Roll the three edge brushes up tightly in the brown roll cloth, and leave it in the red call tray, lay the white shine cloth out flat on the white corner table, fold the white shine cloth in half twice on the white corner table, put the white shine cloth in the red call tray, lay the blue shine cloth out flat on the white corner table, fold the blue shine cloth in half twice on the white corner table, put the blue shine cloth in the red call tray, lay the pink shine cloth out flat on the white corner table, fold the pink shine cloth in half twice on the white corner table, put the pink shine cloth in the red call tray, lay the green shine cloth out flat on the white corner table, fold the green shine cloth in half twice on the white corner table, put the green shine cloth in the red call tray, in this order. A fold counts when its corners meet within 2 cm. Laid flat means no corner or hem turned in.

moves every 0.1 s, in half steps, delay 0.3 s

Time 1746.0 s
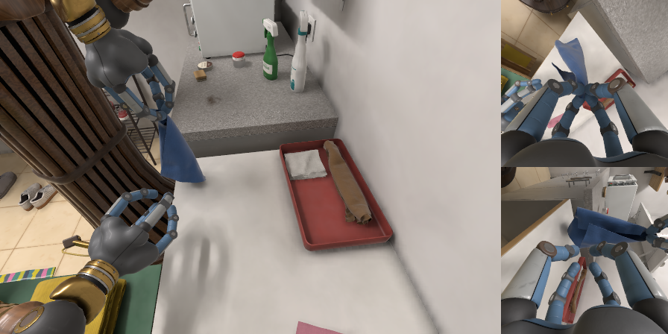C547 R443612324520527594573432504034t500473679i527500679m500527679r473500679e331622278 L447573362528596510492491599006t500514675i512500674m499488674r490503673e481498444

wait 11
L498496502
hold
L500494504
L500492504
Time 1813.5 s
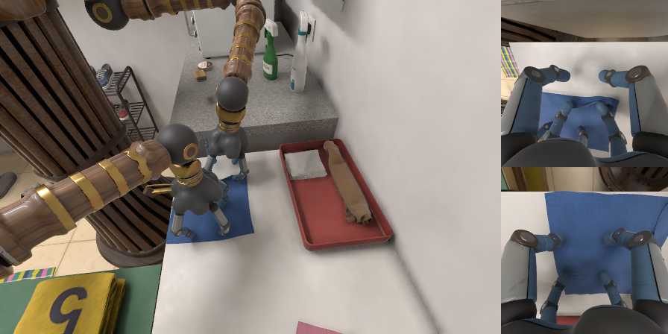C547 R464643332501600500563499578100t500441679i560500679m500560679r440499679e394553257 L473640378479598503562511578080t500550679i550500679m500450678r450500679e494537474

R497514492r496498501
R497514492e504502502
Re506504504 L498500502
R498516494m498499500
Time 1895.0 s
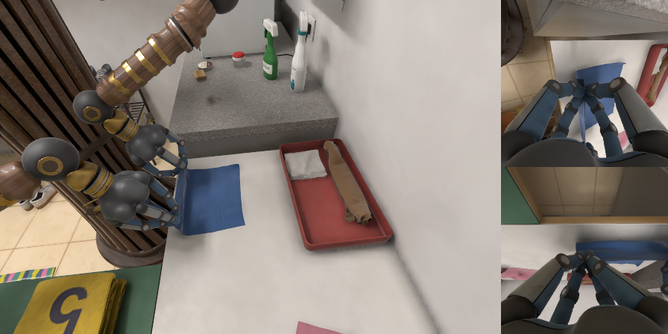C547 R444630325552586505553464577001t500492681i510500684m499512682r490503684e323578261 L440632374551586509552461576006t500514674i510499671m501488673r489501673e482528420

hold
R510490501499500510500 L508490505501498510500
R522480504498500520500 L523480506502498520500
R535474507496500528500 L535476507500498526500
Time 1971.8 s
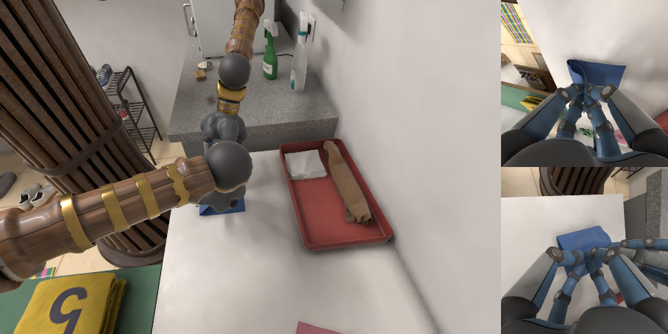C547 R471628344471584546575490566004t500489676i511498675m501512677r488505675e402549265 L472627363472590466556544570002t500510680i511497683m500489684r491500680e492535488

R522520498497500514500 L527524506501500514500
R518516499499500512500 L521520506501502512500e497528484
R512512499499500508500 L514514505501502508500
R504506498498500504500 L506508506500500504500
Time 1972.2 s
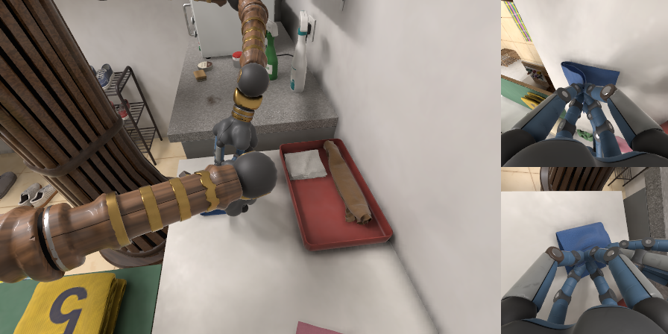C547 R477632345461580545575499566004t500489676i511498675m501512677r488505675e411551273 L477632363462586466551551570002t500510680i511497683m500489684r491500680e490544488

hold
R498498498 L500500504502500500500
hold
hold
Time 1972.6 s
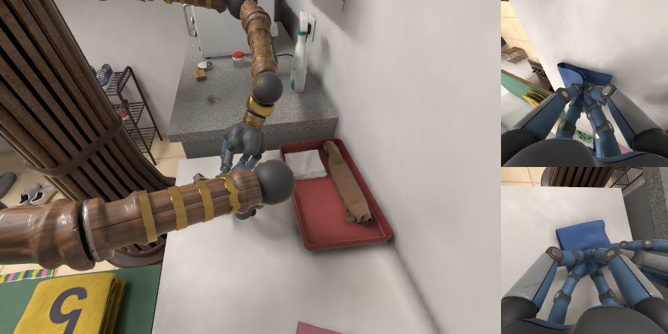C547 R479635345457578546575504565004t500488676i511498675m501512677r488505675e415553276 L480634364457583465549554569002t500510680i511497683m500489684r491500680e490547487

L500500506
hold
hold
hold
hold
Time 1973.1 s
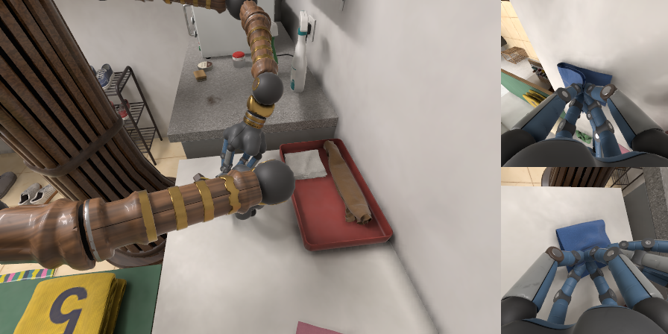C547 R479635345457578545575504565004t500488676i511498675m501512677r488505675e415553276 L480634364457583466549553569002t500510680i511497683m500489684r491500680e490547486

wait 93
R504502498498498502500 L506504506
R510508497 L512508505500500502500
R514512499498500504500 L516512505500500504500
R516512499498500506500 L518514505500500504500
R516512499 L518516505500500504500
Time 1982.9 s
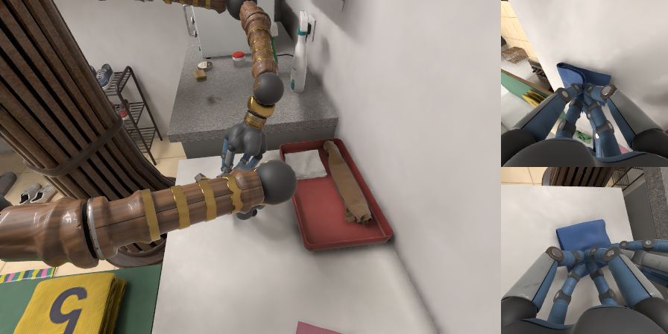C547 R480636345456578545575505566004t500488676i511498675m501512677r489505675e416553278 L481635364456583466548554569001t500510680i511497683m500489684r491500680e490548486

R514512499498500504500e526502530 L516514505500500504500
R512510499498500504500 L514510505500500504500
R510508499 L512510505
R508508499498500502500 L510508505502500502500
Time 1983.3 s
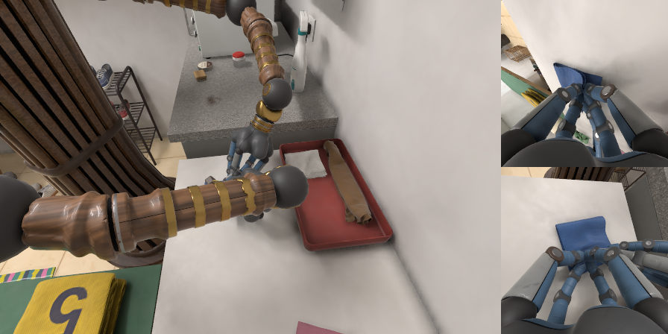C547 R484639345453576545575508566004t500488676i511498675m501512677r489505675e421554283 L485638364453581465546556569001t500510680i511497683m500489684r491500680e489552485

R506504498 L508506505
R502502498
hold
L500500504
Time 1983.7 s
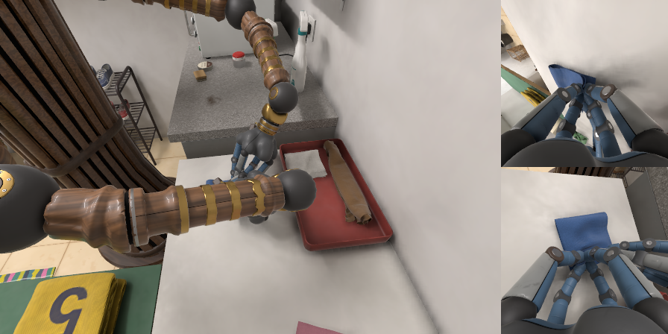C547 R486641345451575545575510566004t500488676i511498675m501512677r489505675e424555287 L487640364451580466545557569001t500510680i511497683m500489684r491500680e489554483

hold
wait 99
R500492496t500511494i484503490m499480487r517495490 L498498502500498500500t500478486i466503477m500535477r528500480
R500488496502498500500t500510494i486503491m499482488r515496491 L496496502t500486491i478503486m500523485r518500488
R498488496t500505496i492503494m499488492r509496494 L494494504t500500497i500503496m500500496r500500497
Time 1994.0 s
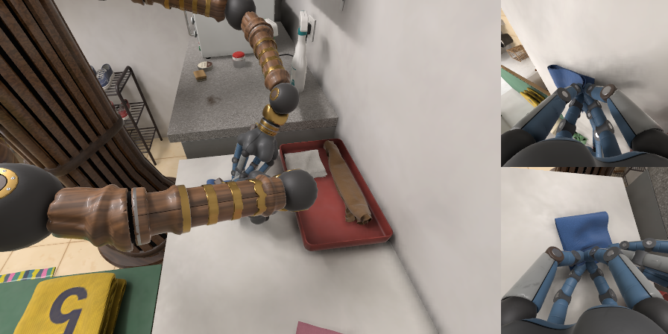C547 R486641345451575544575510566004t500488676i511497675m501512677r489505675e424555287 L487640364452580466545557569001t500510680i511497683m500489684r491500680e489554483

R496492494500500500500t500497500i502503500m499500498r498496500 Lt500512500i510503497m500490496r489500499
R496492494t500491502i510503503m499508501r491496503 L496496506t500516501i517504499m500484498r485500499
R498494496t500490503i511503504m499509502r489496504 L498496506t500513499i513504497m501487496r486501500
R498498500i510501504m499509502r491497503 Lt500503499i505501499m501494499r493500501
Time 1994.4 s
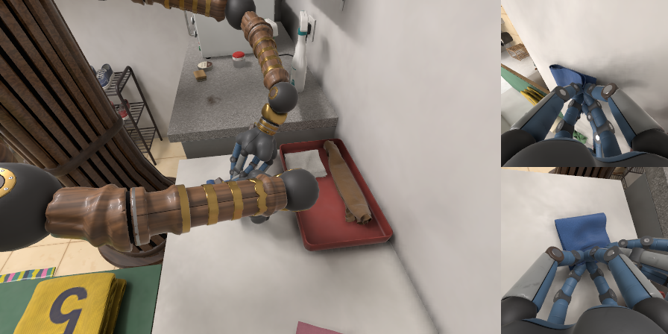C547 R486639344451575545574509566006t500487676i512497675m501513677r488505675e424555286 L486639364452580465544557569008t500513679i514498680m499486681r488500678e488554484

R500500500t500497501i504500502m500504501r496498501 L500498502t500498499i498500499m500501499r499500501
R502500500500500498500t500500501 L502500502500500498500t500495499i495499499m500505499r504500499
R504498500500500494500t500501500 L504500502500500496500t500491496i487499494m500513494r512500494e504492494
R506498502499500490500 L506498504501500492500t500486493i481500490m500519490r519500489
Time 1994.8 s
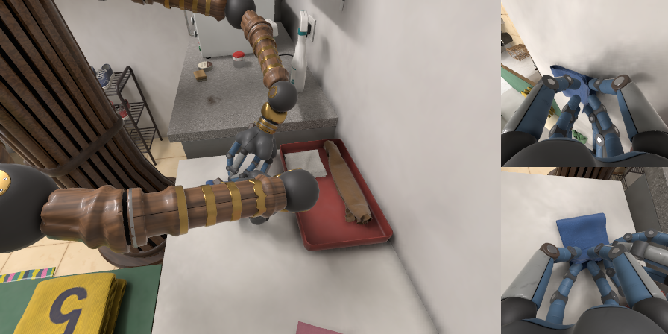C547 R486639344451575545574509566025t500477679i522500679m500522679r478500679e424554286 L486639364452580465544557569028t500524679i524501679m500476678r476500679e488553485

R508496501501500488500 L510496503501500488500t500490495i487500493m500514493r513500493
R510496499501500486500e498494494 L512498501499500486500t500497499i495500498m500505498r504500498
R512498499501500486500e496494494 L512498501501500484500t500499500i498500500m500500501r500499501
R512498501501500486500e498498496 L512498503501500486500t500501501i500500501m500498502r497499502
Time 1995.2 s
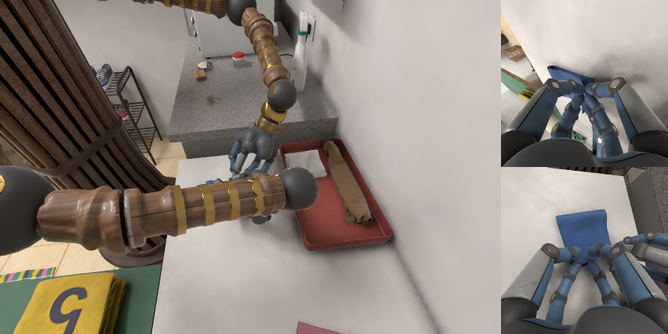C547 R488639344456578545575504566024t500478679i522500679m500522679r478500679e422554284 L489639365456583466548554570005t500514675i513500674m500489672r489501672e489550485

R512498501501500486500 L510498503501500488500t500501501i502500501m500497502r496499502
R512498501499500488500 L512500503501500488500t500502501i503500501m500496502r496500502
R512500499499502490500 L512500503501500488500t500502501i503500502m500496502r496500503
R514500499501502490500 L514498503499500490500t500502501i503500502m500496502r496500502
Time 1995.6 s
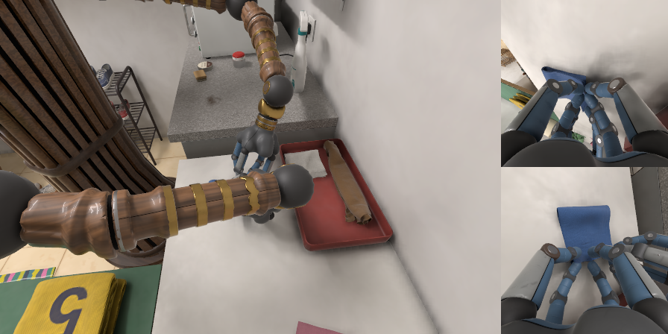C547 R492639344464582545575496567024t500478679i522500679m500522679r478500679e420553282 L492639365465587466553548570009t500516676i514500675m500487675r487500674e490546486

R514498501501500490500 L514498503499500490500t500502501i503500502m500497502r497500502
R514498501499500490500 L514498503501500490500t500505501i505500502m500495502r495500502
R512498499499500492500 L512498503501500492500t500504502
R510498499502500494500 L510498501500500494500t500503501
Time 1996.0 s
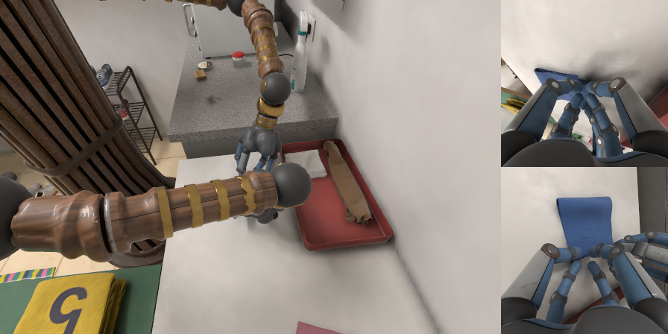C547 R495639343470584546574490566024t500478679i522500679m500522679r478500679e419553281 L496640366472590466557544570016t500518677i517500677m500483677r482500677e491544486

R506500502502500494500 L506500502500500494500
L502500502
hold
hold
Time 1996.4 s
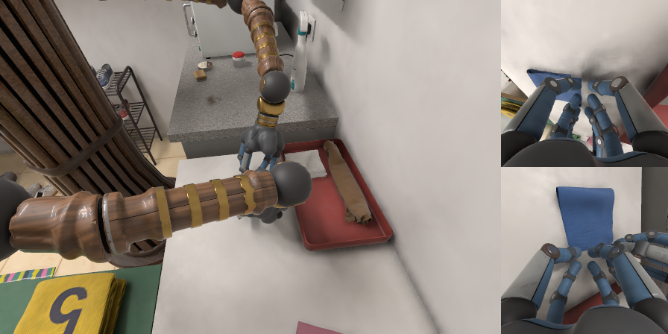C547 R498639343475585546574486566024t500478679i522500679m500522679r478500679e419553280 L498640366477591467559541570024t500522679i521500678m500479678r479500678e491542486

R500498500
R500496500t500499500r499500500 L498498502t500501500i501500500m500498500r499500500
R502494500 L502494502
R506490500 L506488504
R508484497 L508484503
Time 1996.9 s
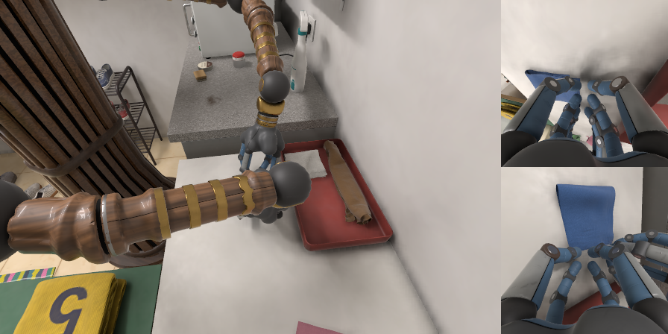C547 R498639343475585546574486566024t500478679i522500679m500522679r478500679e419553280 L499640366477591467559540570024t500522679i521500679m500479678r478500678e491542486

R506480494t500498500i502500500m500503500r498500500 L506482504t500503500i504500500m500497500r496500500e502490498
R501476488496500496500 L500478504504500498500t500507500i508500500m500493500r493500500e505478490
R496472480491498493500t500498500i502500500m500502500e495474486 L496474504507502493500
R492468473487498489500e492462479 L492472505511504489500
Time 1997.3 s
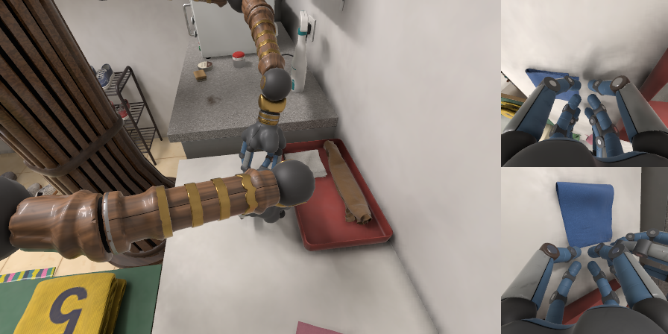C547 R500637342475585546574486566025t500477679i522500679m500522679r477500679e420552281 L500638366477591466559540570027t500523679i522500679m500477678r478500678e491540487

R491466469485498487500 L492472505513504487500
R492468475487498487500 L492476503513502489500
R494476480489498491500 L492480503509502491500
R497488490
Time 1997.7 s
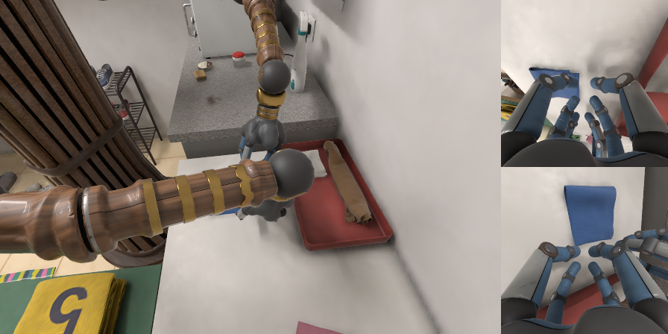C547 R500631337480590539572486568030t500475679i524500679m500525679r476500679e416544275 L500632368482595473562532571040t500530679i530500679m500471678r471500678e493531484

R498496498498500498500 L498496502502500500500
hold
hold
hold
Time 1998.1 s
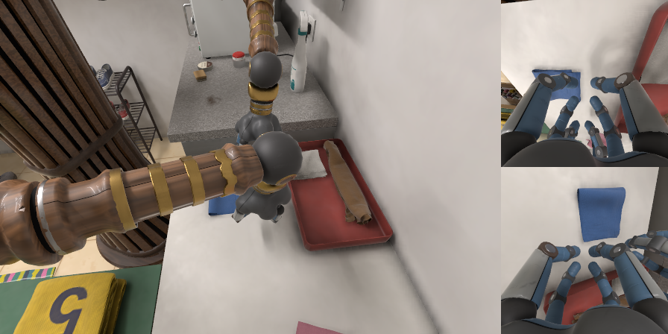C547 R499627333485593533571486570030t500475679i524500679m500525679r476500679e414541272 L499629368487597478565525572040t500530679i530500679m500470678r471500679e493527481

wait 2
R496498500
L498498500
R498498500
hold
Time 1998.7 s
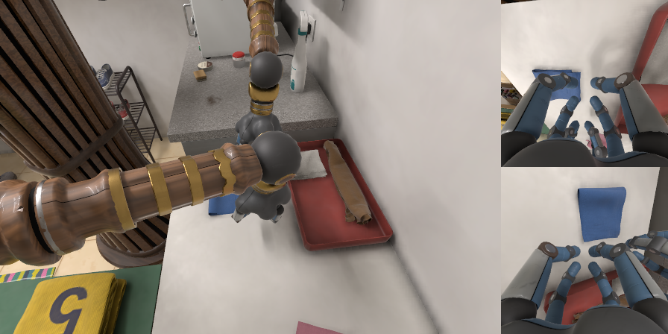C547 R499627333486593533571486570030t500475679i524500679m500525679r476500679e414541272 L499629368487597479565525572040t500530679i530500679m500470678r471500679e493527481

hold
Le500514496
Le498532502
L496500502e495552510
Le493562509
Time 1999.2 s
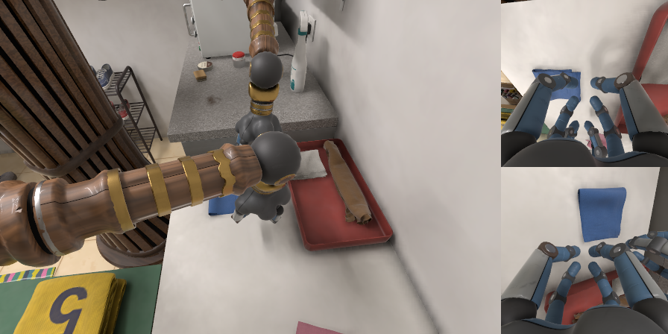C547 R499627333486593533571486570030t500475679i524500679m500525679r476500679e414541272 L499629368487597479565525572040t500530679i530500679m500470678r471500679e493527481

Le491560509
Le490558505
Le492546501
hold
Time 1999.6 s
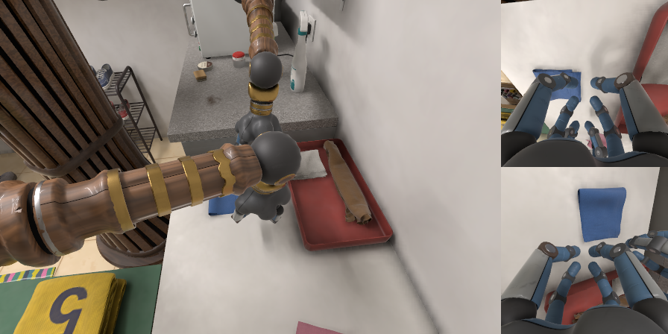C547 R499627333486593533571486570030t500475679i524500679m500525679r476500679e414540272 L499629368487597478565525572040t500530679i530500679m500470678r471500679e492539484

hold
hold
hold
Re505518508
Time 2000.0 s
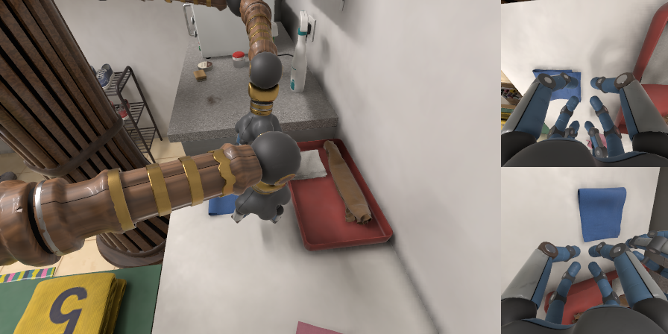C547 R499627333486593533571486570030t500475679i524500679m500525679r476500679e414541272 L499629368487597478565525572040t500530679i530500679m500470678r471500679e491544485

R498498502e501540510
Re497554512
Re497554514
Re497552516
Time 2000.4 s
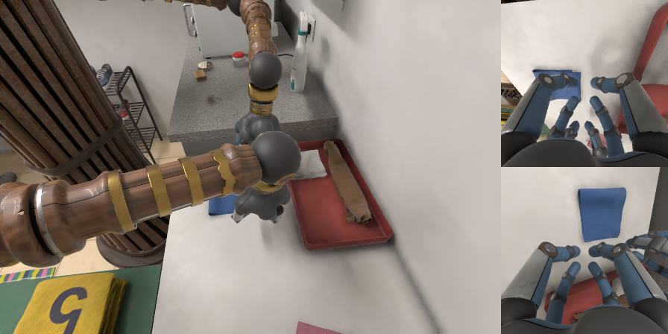C547 R499627333485593533571486570030t500475679i524500679m500525679r476500679e413544272 L499629368487597479565525572040t500530679i530500679m500470678r471500679e491544485

R498498502500500500500e499552518
Re500550520
hold
hold
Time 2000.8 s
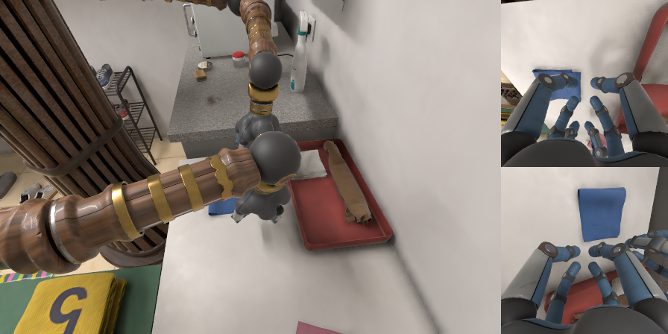C547 R499627333486593533571486570030t500475679i524500679m500525679r475500679e411556274 L499629368487597479565525572040t500530679i530500679m500470678r471500679e491544485

hold
R496498500i501500500 L498498502500502498500t500501500i501500500m500499500r498500500
R490498495498500498500t500497500i503500500m500503500r497500500 L496498500502504496500t500507500i506500500m500493500r493500500
R479500490498498494500 L492498501504508494500t500510500i510500500m500490500r490500500
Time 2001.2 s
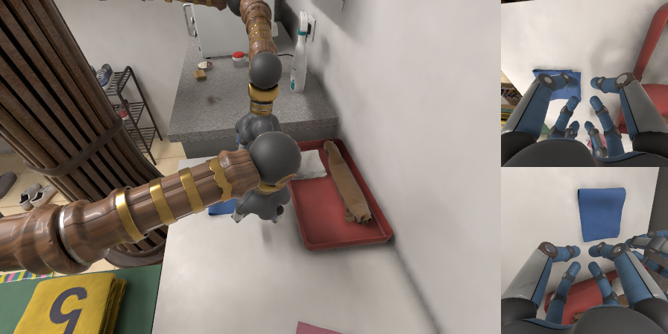C547 R499627333485593533571486570030t500475679i524500679m500525679r475500679e410559275 L499629368487597479565525572040t500530679i530500679m500470678r471500679e491544485

R471500486495498492500 L488498499505512492500
R467498483495498490500 L486496497505514490500
R462498479493498491500 L484496497507518487500
R458500475493498489500 L484498499507520487500
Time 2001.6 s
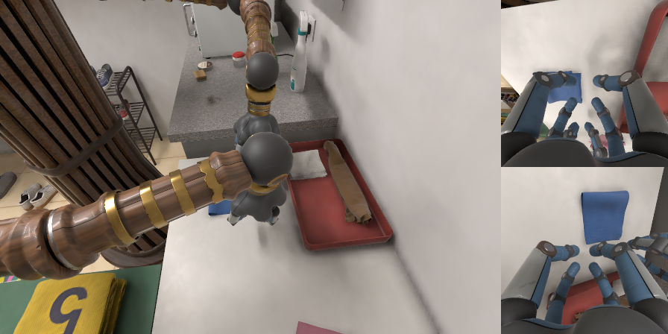C547 R496627331489594531569485570035t500472679i527500679m500527679r473500679e406560272 L498629368490598481570520569057t500539679i538500678m500462678r462500678e491542483

R456500477493496489500 L482498499507520487500
R454500478493496489500 L482498497505522488500
R452500480491496489500 L482498499503522490500
R450498482491496487500e446500474 L482500501503522492500t500503500i503500500m500497500r496500500
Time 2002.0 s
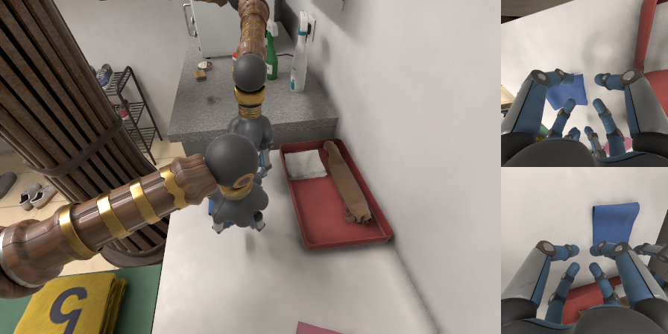C547 R487628325497597526567483573036t500472679i527500679m500527679r473500679e394562265 L495629367497599487580510559060t500540679i540500679m500460678r461500679e492538479

R453498488493496487500e446498476 L482500499504524494500t500509500i509500500m500491500r491500500
R453498492493496489500e446506482 L482498495504526496500t500511500i511500500m500489500r488500500
R454500496493496489500e449508486 L481498493504530498500
R454500498495494488500 L481502493506532500500t500504500
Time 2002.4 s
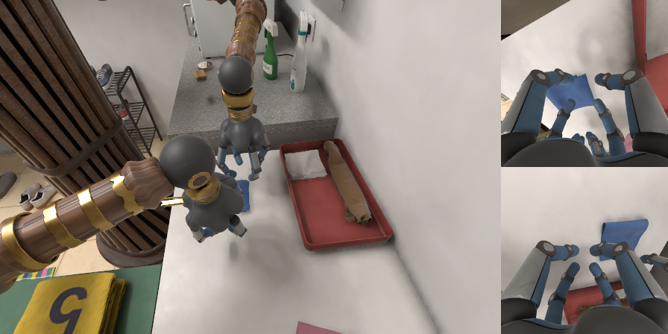C547 R477628321506598520563481576036t500472679i527500679m500527679r473500679e380562259 L491629367502599490590503543066t500543679i543500679m500457678r457500679e493536476

R450498496495492486500 L481502491506532500500
R450498496495492486500 L479502488506534500500
R448498498495490486500 L481502487508534499500e501490458
R448498498495490484500 L481502489508534499500
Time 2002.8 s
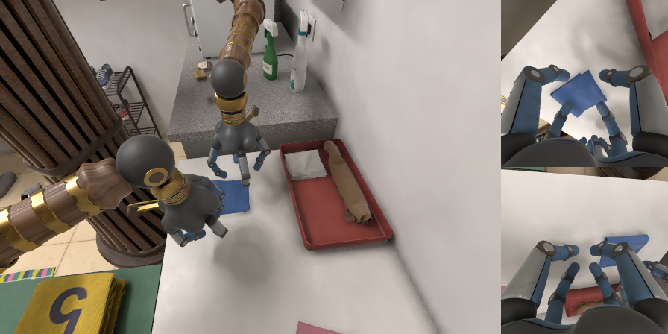C547 R467628319515598516557478579036t500472679i527500679m500527679r473500679e366564255 L487630365501600494598501521083t500551679i551500679m500449679r448500679e493535470

R450500498495490484500e429504496 L483502489506534500500
R450498498495492486500 L485502489504534500500
R452498500497492486500 L487504489502534500500
R454500500497492486500 L487506489502534498500
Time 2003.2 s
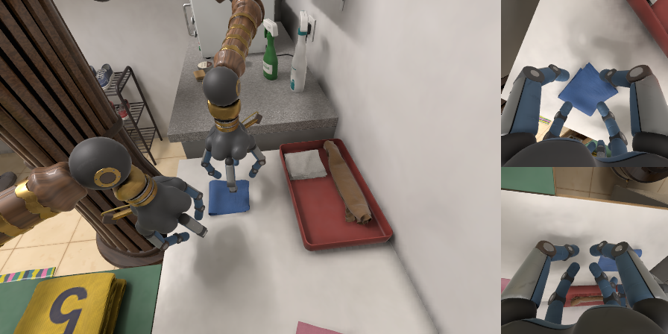C547 R456628318526596514548475584036t500472679i527500679m500527679r473500679e350566253 L483630362500600499600500494083t500552679i551500679m500449679r448500679e493533463

R458500497497496486500 L487506489500536498500
R462500499499498486500 L487506487500538500500
R462502501501500488500 L489508489500536500500e496502476
R464504503501502488500 L491508489500534500500e496500478
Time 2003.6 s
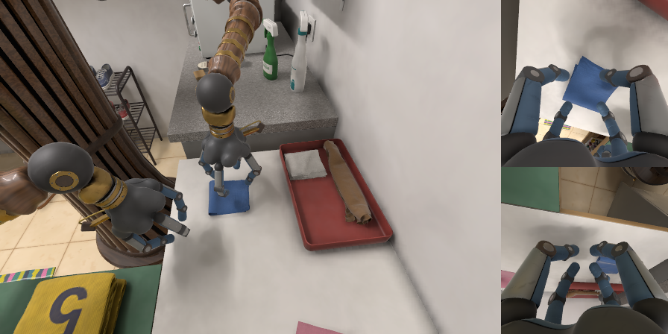C547 R447628317536592512541472587036t500472679i527500679m500527679r473500679e332568255 L481632359501600501594499467083t500552679i551500679m500449679r448500679e493533458

R464508507503502486500 L491506489498532500500e499500486
R465512511503502484500e422520528 L491506491498530500500
R467514513505502484500e426496524 L494504494500522500500
R467516515505500484500e433476515 L496502496500516500500
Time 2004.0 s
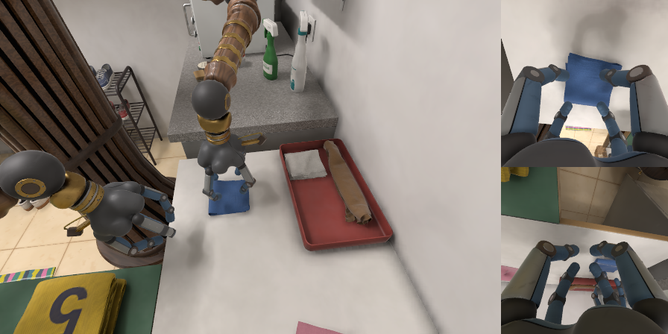C547 R439629317545588513538467586036t500472679i527500679m500528679r473500679e315571259 L479634356501600501582500443083t500552679i551500679m500449679r448500679e492533454

R467518515505500486500e441472511
R471518514507502485500e447474510
R473516512507502487500e453478514
R477514512505500490500e461486513
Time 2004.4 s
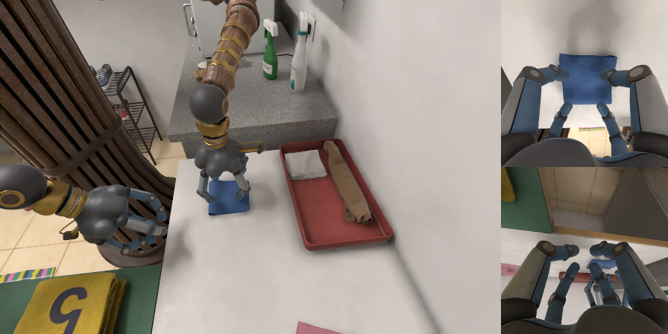C547 R433633320556581516535460585036t500472679i527500679m500528679r473500679e300569264 L478635354501600501574500433083t500552679i551500679m500449679r448500679e492533452

R483510511503500490500e473486508
R487508509e486488501
R493502507502500496500e494492500
R496500504
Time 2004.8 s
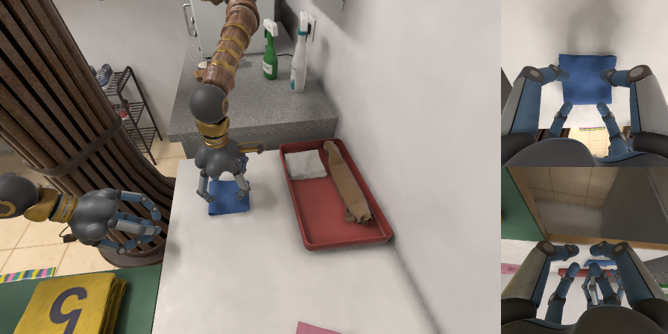C547 R428636322563575518532454583036t500472679i527500679m500528679r473500679e290565267 L478635354501600500574500433083t500552679i551500679m500449679r448500679e492533453

R498500502500500500500
hold
hold
hold
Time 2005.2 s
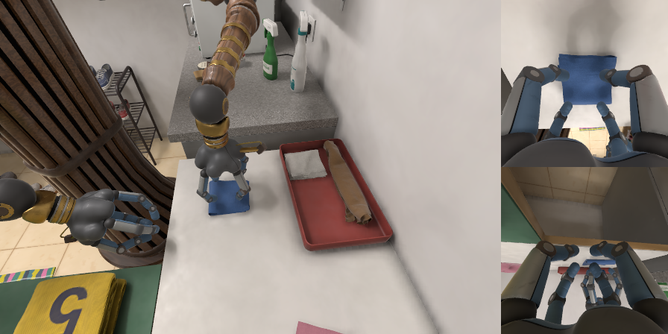C547 R427637323565574519531452582036t500472679i527500679m500528679r473500679e289565268 L478635354501600500574500433083t500552679i551500679m500449679r448500679e492533453

hold
L500498502
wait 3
L498502502
L498506502498500502500
L500510500
L500512500
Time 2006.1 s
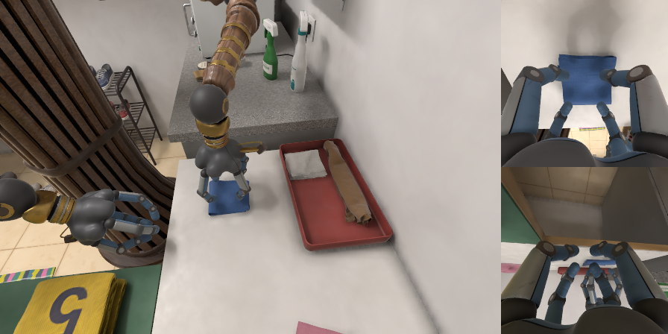C547 R427637323564574519531452582036t500472679i527500679m500528679r473500679e289565267 L478635354501600500574500433083t500552679i551500679m500449679r448500679e492533452

L498510500
L498510500
L498508500
L498506502
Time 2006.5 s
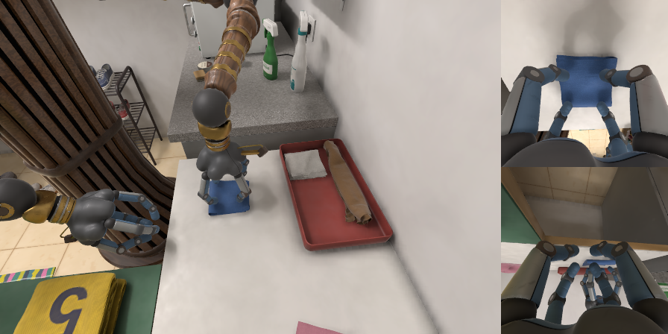C547 R427637323564574519531453582036t500472679i527500679m500528679r473500679e289565267 L478638354500600500574500433083t500552679i551500679m500449679r448500679e492535452

L498504502
L498502502
L498500502
hold
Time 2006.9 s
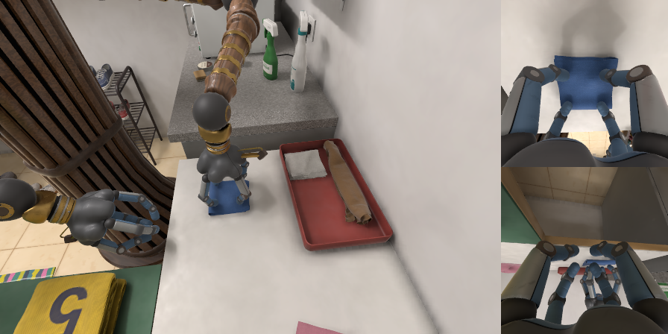C547 R427637323564574519531452582036t500472679i527500679m500528679r473500679e289565267 L478640354500600500574500433083t500552679i551500679m500449679r448500679e492536452

L496498502
L494498502
L494498502
L492498503
L492498503
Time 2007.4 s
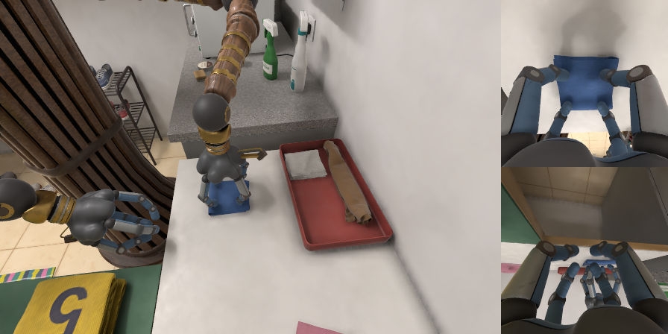C547 R427637323564574519531452582036t500472679i527500679m500528679r473500679e289565268 L477640354500600500574500433083t500552679i551500679m500449679r448500679e491536452

L492498503
L494498500
L494500500
L494500502
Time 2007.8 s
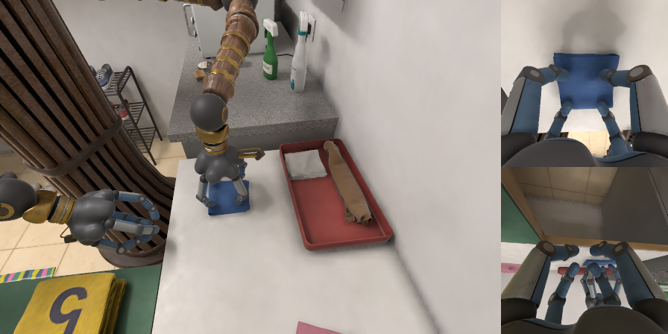C547 R427637323564574519531452582036t500472679i527500679m500528679r473500679e289565267 L476640354500600500574500433083t500552679i551500679m500449679r448500679e491536452

L494498502
L494498502
L494498502
hold
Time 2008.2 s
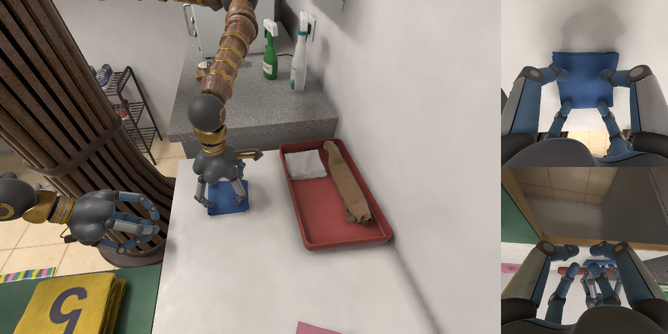C547 R427637323564574519531452582036t500472679i527500679m500528679r473500679e289565267 L475640353500600500574500433083t500552679i551500679m500449679r448500679e491537452

hold
L498498502
hold
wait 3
L496500502
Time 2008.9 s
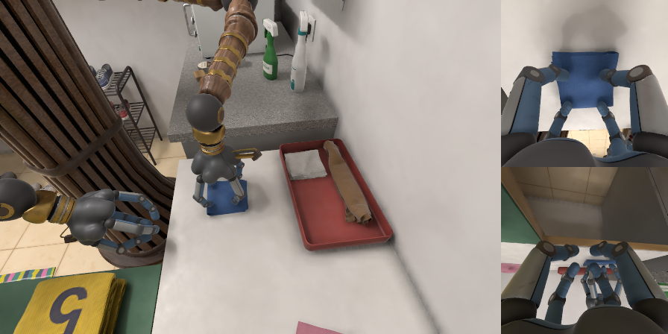C547 R427637323564574519531452582036t500472679i527500679m500528679r473500679e289565267 L474640353500600500574500433083t500552679i551500679m500449678r448500679e491537451

L494500502500498500500
L494498504500496500500
L494498504500496500500
L494500502500496500500
L494500502500496500500
L494498502500496500500
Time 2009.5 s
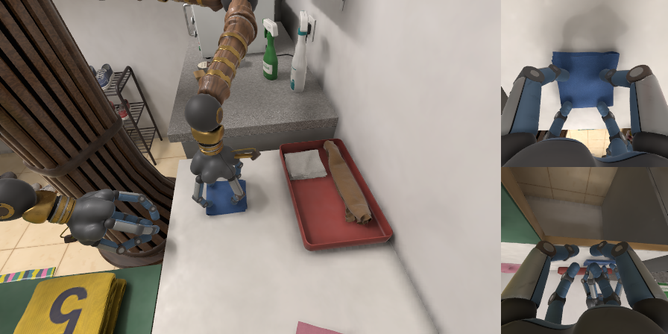C547 R427637323564574519531452582036t500472679i527500679m500528679r473500679e289565267 L473640354500600500576500435083t500552679i551500679m500449678r448500679e491537451

L494498502500496500500
L494500502500496500500
L494500504
L494500504500498500500
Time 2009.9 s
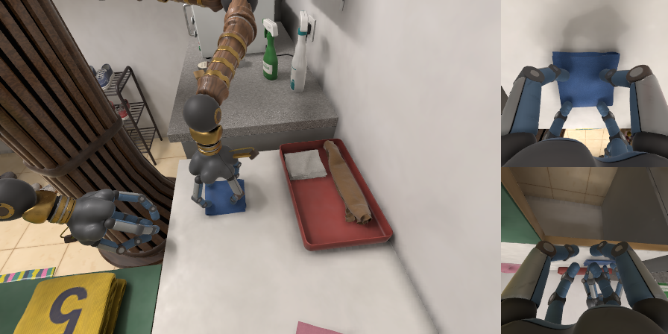C547 R427637323564574519531452582036t500472679i527500679m500528679r473500679e289565267 L472640354499600500578500437083t500552679i551500679m500449678r448500679e491537451

hold
L498498502500498500500
L498498502
hold
